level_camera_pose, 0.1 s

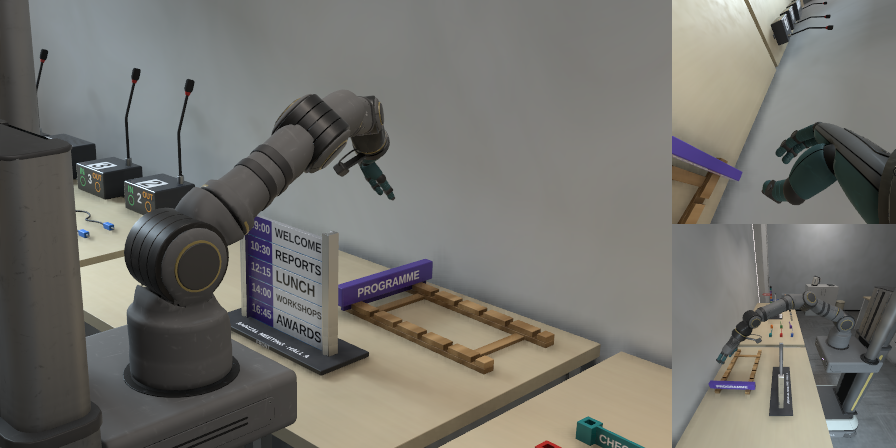R 96 473 1717, 48 86 15, -28 -1 96, 32, tips 12 17 104, 20 62 105, 6 62 105. Base. Camera 698, 0 30 95, 100 -1 0
R524618679548586515472499596032t500500500i500500500m500500500 B500500500

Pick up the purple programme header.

R525630681545586524454499589032
